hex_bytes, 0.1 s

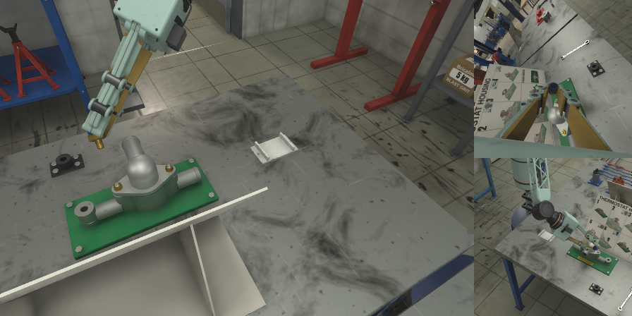R -229 355 419, -45 65 -61, -7 66 75, 23. Camera 538, 1 73 68, 100 -2 0

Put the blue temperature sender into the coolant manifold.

8047A889C7B28246BBFF8
